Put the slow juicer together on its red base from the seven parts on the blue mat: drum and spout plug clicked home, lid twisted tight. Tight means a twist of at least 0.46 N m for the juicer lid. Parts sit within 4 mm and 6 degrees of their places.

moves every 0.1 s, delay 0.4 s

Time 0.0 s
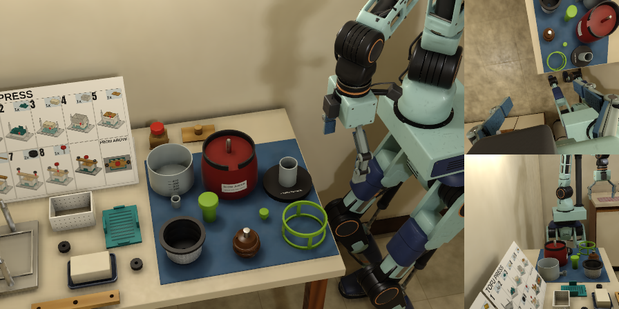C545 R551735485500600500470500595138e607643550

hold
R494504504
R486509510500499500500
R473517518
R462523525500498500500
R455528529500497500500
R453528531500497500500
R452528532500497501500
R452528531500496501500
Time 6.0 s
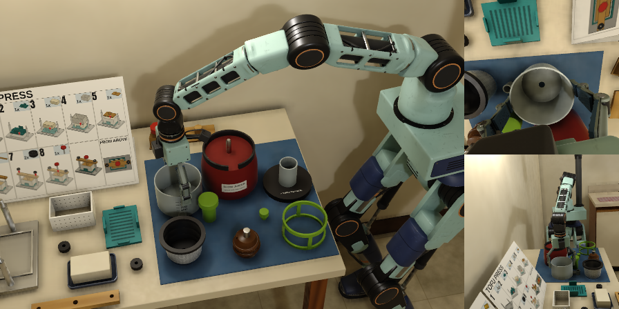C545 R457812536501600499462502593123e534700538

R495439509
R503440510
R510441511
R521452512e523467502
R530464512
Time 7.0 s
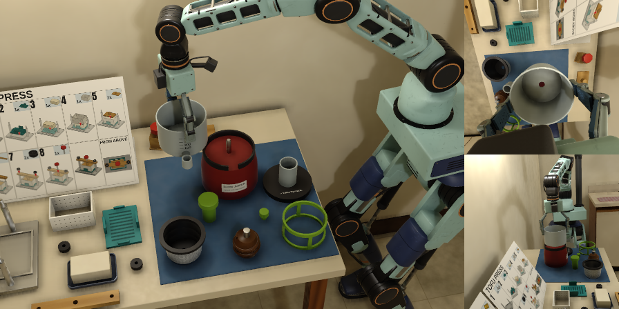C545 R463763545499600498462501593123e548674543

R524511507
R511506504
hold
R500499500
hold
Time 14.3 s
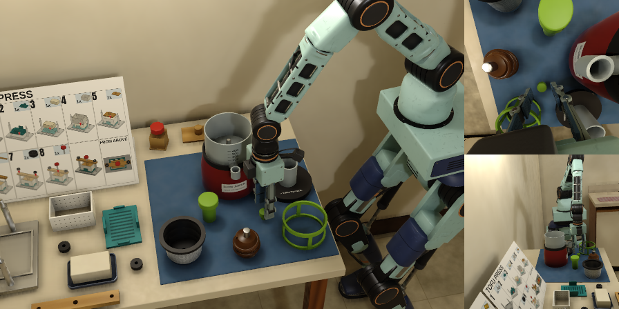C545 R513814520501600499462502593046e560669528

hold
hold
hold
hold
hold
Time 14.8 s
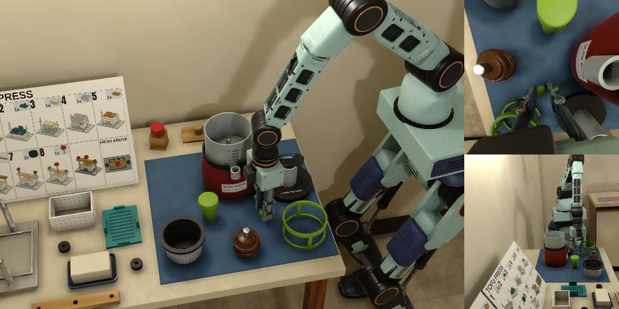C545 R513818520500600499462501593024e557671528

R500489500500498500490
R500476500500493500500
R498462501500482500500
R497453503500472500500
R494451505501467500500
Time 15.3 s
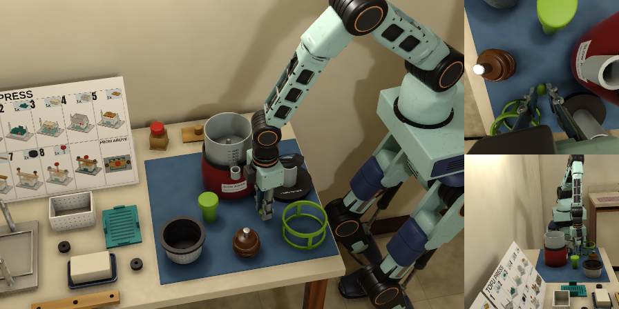C545 R513818520500600499462501592023e557671528

R491456506501466500500
R485460508500466499500
R481463512500466499500
R475468515500468500500
R470475517500470501500
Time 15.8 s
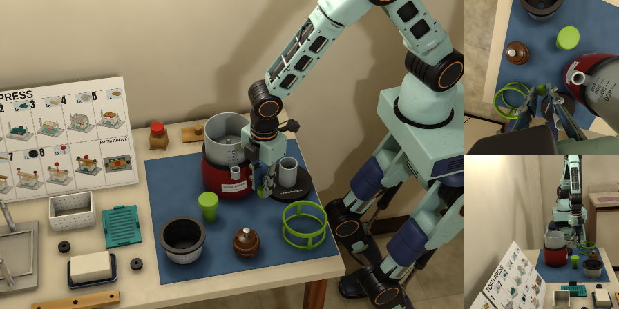C545 R511795521499600499425500567023e567660536

R473490516500479500500
R479500512500487500500
R489503506500494501500
R497501502500498501500
hold
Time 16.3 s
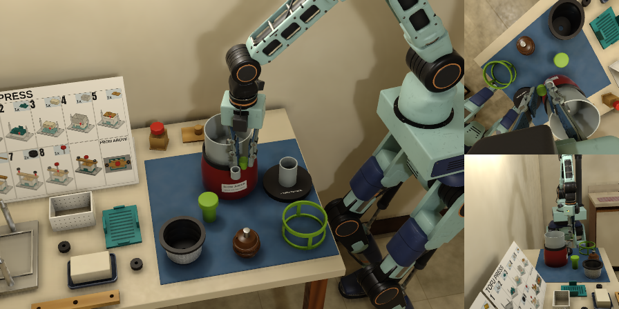C545 R498778529500600498401500513023e569656547

hold
hold
R501505499
R501510498
R501513499e495505494
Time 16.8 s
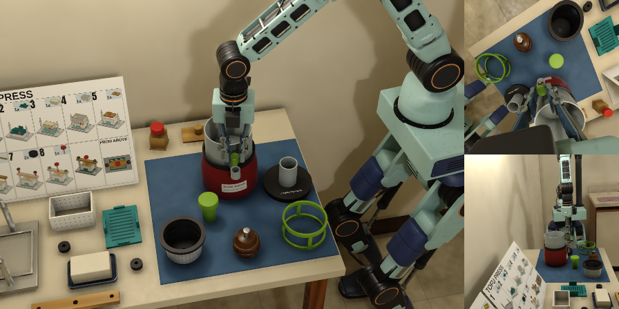C545 R494778531500600498400500505023e565658548

R500512500
R500511500
R500510500
R500510500
R500508500
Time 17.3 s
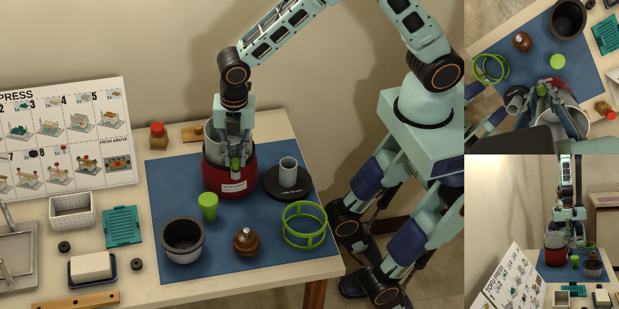C545 R495783531500600498400500505023e564659547

R500507500
R500509500
hold
R500509500
hold
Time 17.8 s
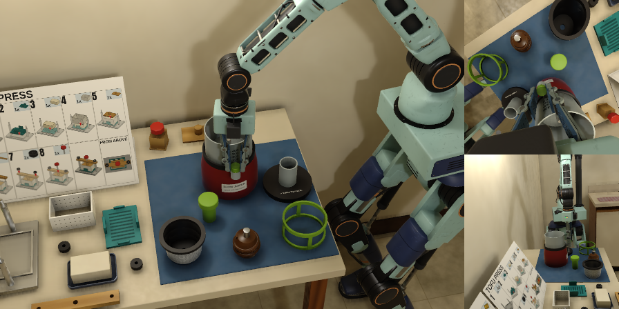C545 R495786531499600498400500505023e562661546

R500509500500500499500
R500508500
R500505500
R500501500
R500499500
R500498500
R500497500
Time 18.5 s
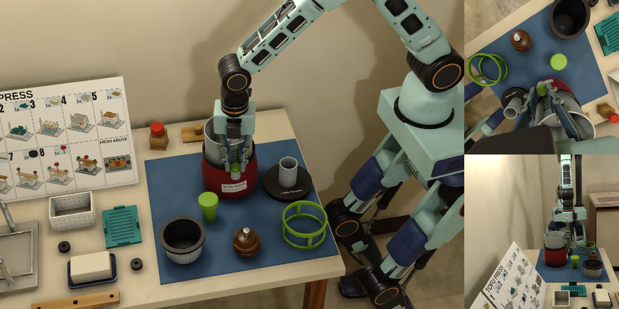C545 R495787531499600498400500505023e562661546

hold
hold
R500499500500500499513
R500500500
hold
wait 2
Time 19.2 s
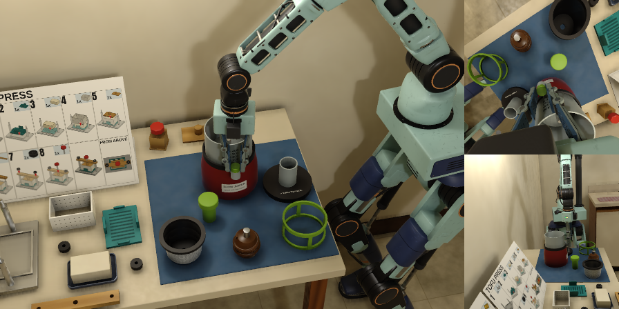C545 R495787531500600498400500505023e562661546

hold
hold
R500491500
R501483499500500500512
R506481497500501500500
R512486494500503500500
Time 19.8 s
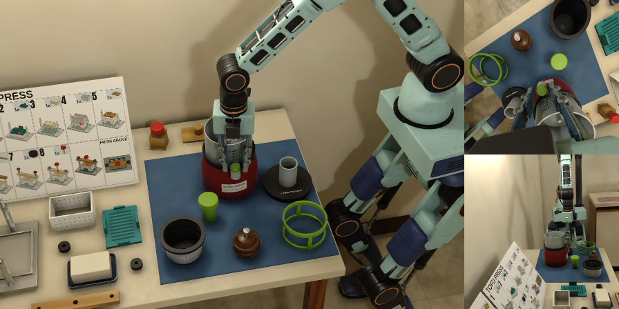C545 R495786531501600498400501505036e562661546

R525494487500505500500
R537503480500507500500
R545512476500509500500
R547518475500511499500
R547523474500511499500
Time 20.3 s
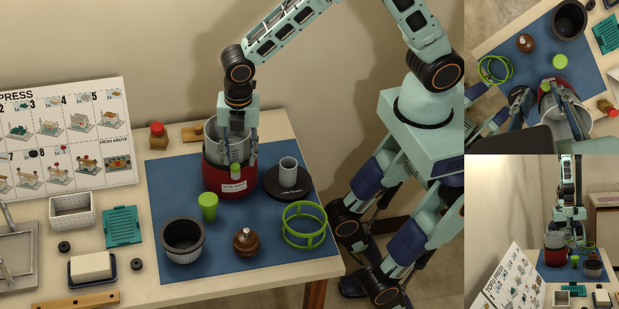C545 R498779529500600498400500509048e567657547

R547526474500511499500
R543528477500511499500
R539529480500509499500
R528526485500506500500
R515518492500504500500
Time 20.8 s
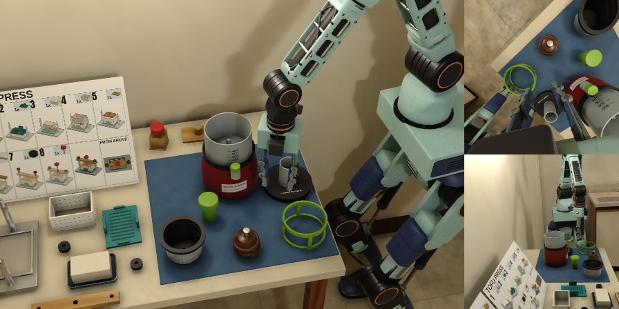C545 R523788515500600499404500527048e577653542

R506510497
hold
hold
hold
hold
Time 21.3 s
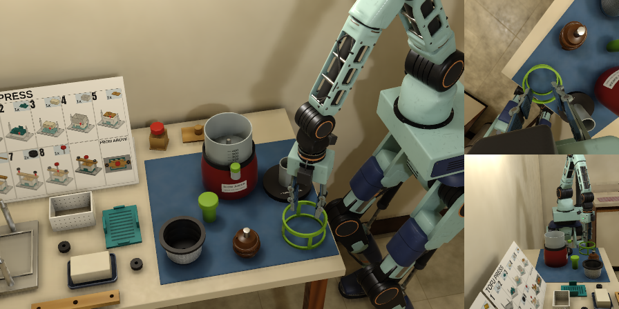C545 R538801507500600499408500539048e578655532

R499506501
R499513503
R499516503
R500517502499499500500
R500522501
R500527500
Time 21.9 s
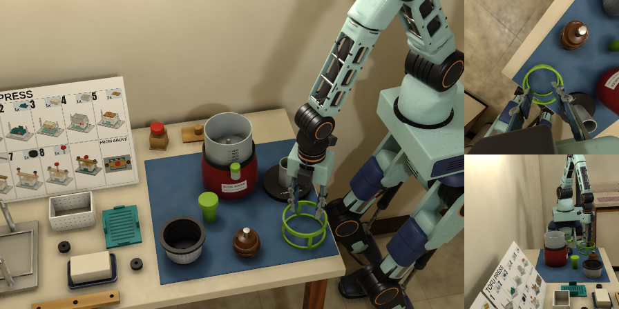C545 R538802507500600499408501539048e577656532

R499524499
R500517500500500500527
R500509500
R500504499
hold
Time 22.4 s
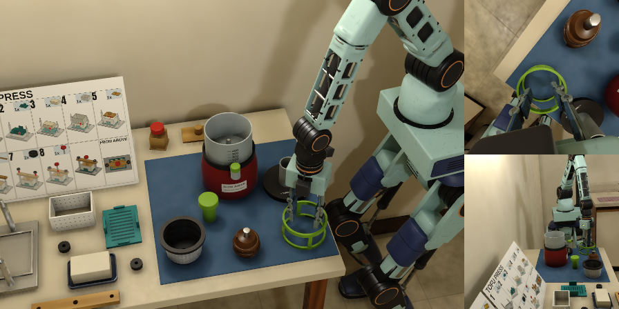C545 R538814508501600498408501538048e568663528

hold
hold
hold
hold
R500489501
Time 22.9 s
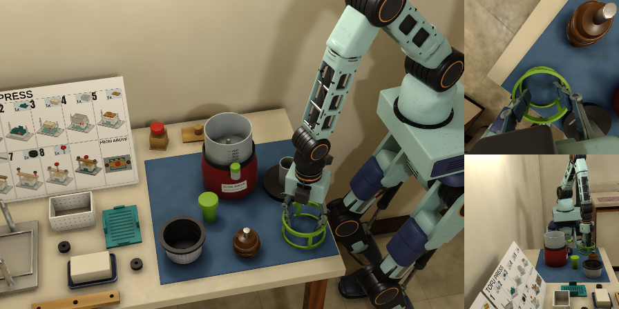C545 R538818508501600498408501538071e565666526

R499477502
R495462505
R491452509e530474521
R485448514
R480447518
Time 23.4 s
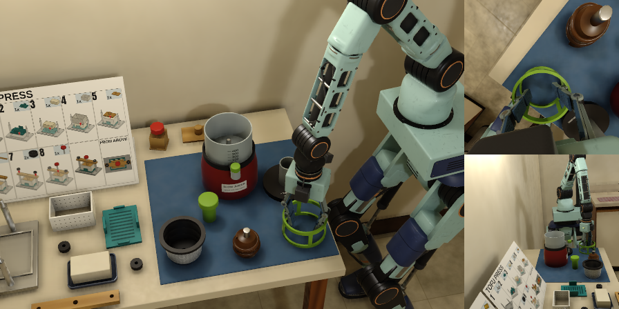C545 R538815508501600498408501538071e566665527

R476449523
R473453525
R469456528
R467459530
R465463532
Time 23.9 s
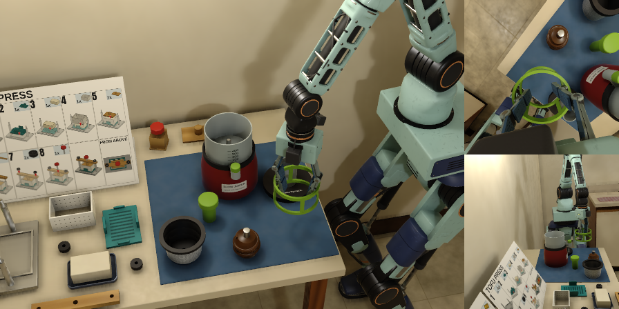C545 R530789515500600498408501538071e580652539

R463468535
R459475538
R458484538
R459497537500501501500
R462507534
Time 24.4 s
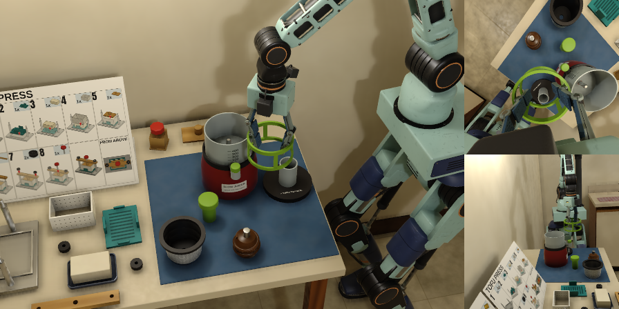C545 R514766531501600498408501538071e586648549

R472511525
R483511516
R493507507501500501500
hold
R500500500
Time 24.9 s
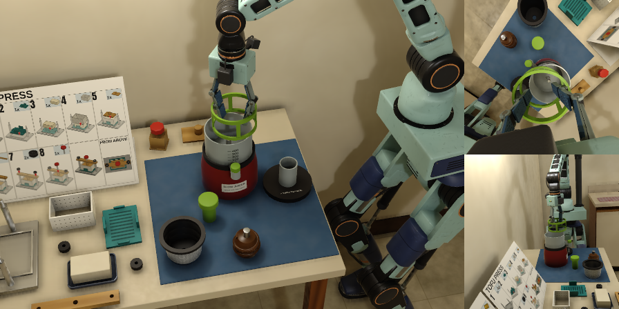C545 R492763551501600497408502539071e573653553

hold
hold
hold
R501506499
R501512499
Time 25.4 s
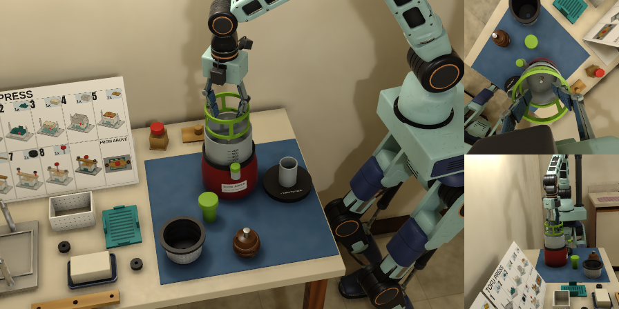C545 R489765553500600498408501539071e568655553

R501515499
R500516500
R500520500
R500524500500500501500
R500528500
R500527500
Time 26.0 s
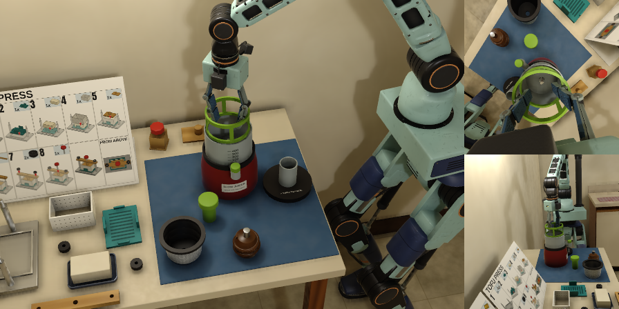C545 R490770553500600498408501539071e567656553

R500523500
R500518500
R500512500
R500507500
R500503500
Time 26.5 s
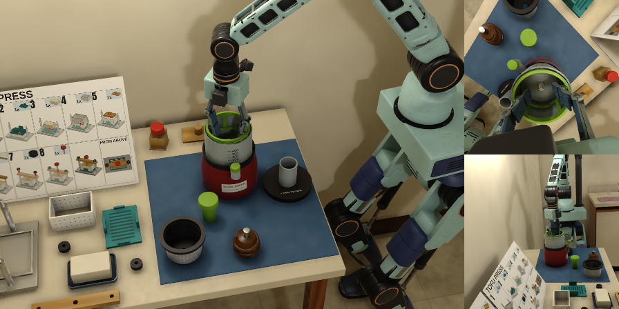C545 R489783553500600498408500539071e561660553

hold
hold
R501500500500500500490
R500500500500500500490
R500500500500500500490
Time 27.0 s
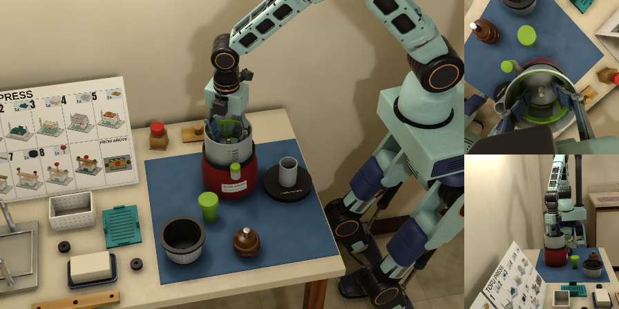C545 R489789553499600498408500539071e558662552

R500500500500500500486
hold
hold
hold
hold
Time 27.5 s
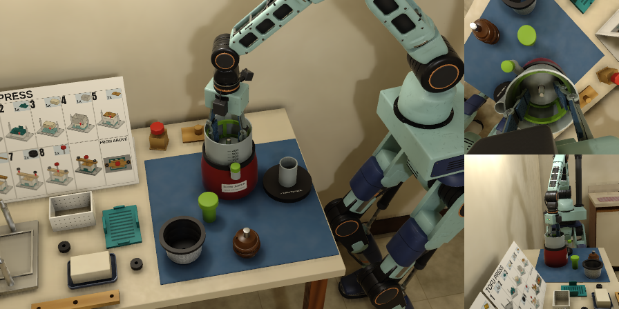C545 R490789553499600498408500539062e558662552

R500488500
R500474500
R500460500
R500454499500500500481e520486498
R497461494
R494474486
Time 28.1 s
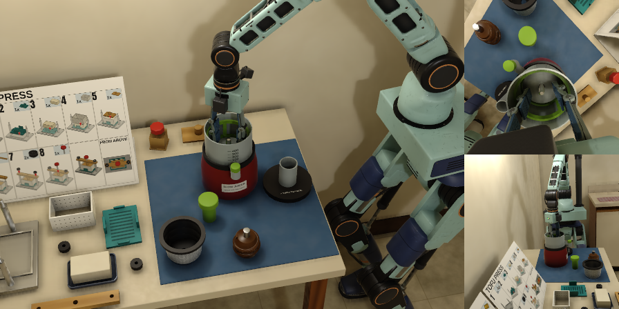C545 R490785553499600498408500539054e560662553

R487489472
R481500457500500499500
R477512448
R476520445
R476525445500500500500
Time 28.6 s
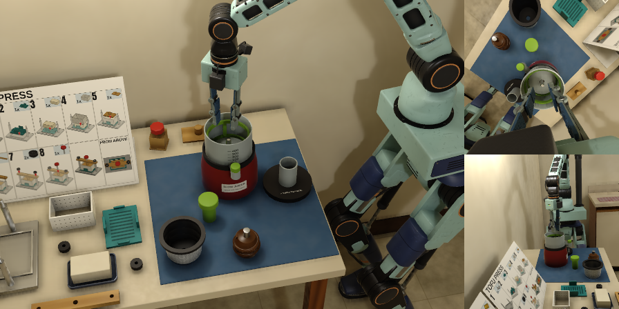C545 R488766549499600498408500539035e568656552

R476528445
R477532447
R477534448500500501500
R478535450
R480535455
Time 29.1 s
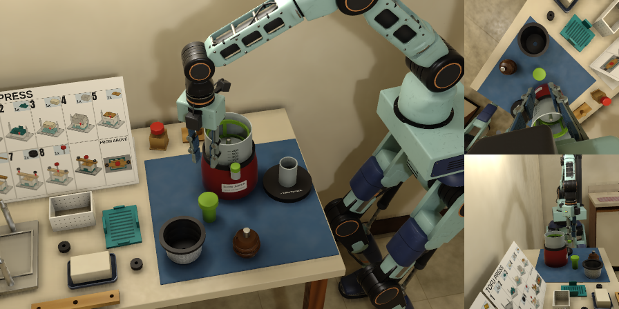C545 R475775521501600499408501539035e556667540

R485531467
R491523481
R495512492
hold
hold
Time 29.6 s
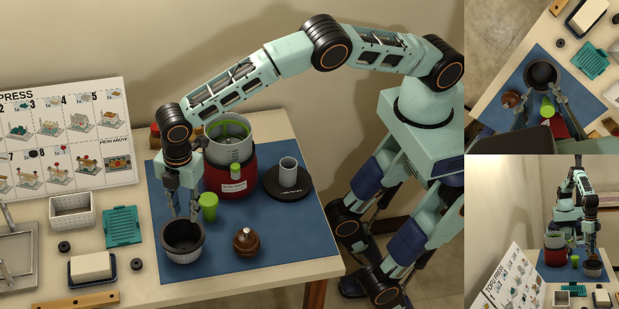C545 R464793494502600500408502539035e542692526

hold
hold
R500504502
R500507503
R499509504
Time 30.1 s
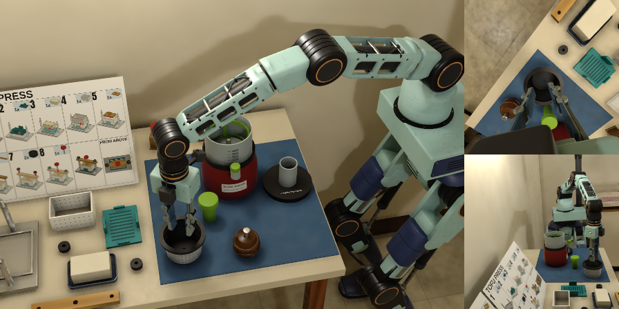C545 R462798491501600499408501539035e540699523

R499509504
R499509503
R500510502
R500516501
R500522500
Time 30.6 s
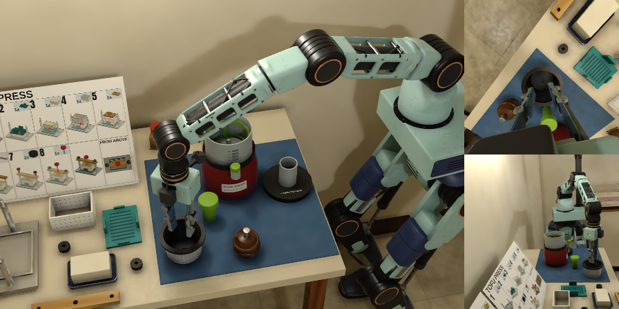C545 R462801493500600499408501539035e539700524

R500528500
R500530500
R499525500
R499517500500499500525
R500509500
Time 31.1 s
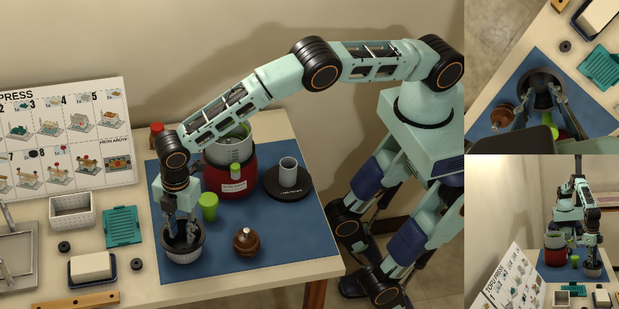C545 R462809493501600499408501539035e538704524

R501504499
hold
hold
R500500500
hold
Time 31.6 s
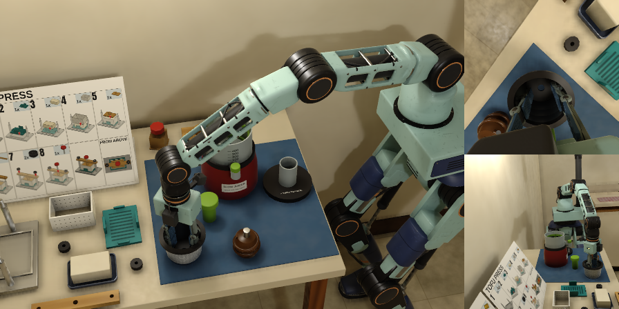C545 R462820493501600499408501538051e535711523

R500499500
R500490500
R501477501
R502461505
R504450509
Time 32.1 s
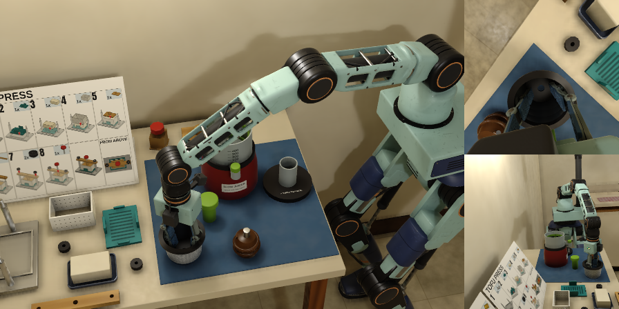C545 R462820493501600499408501538054e536711523

R507444516500501500500e515458508
R510446522e517458511
R512448527e519457515
R514452533
R517456538
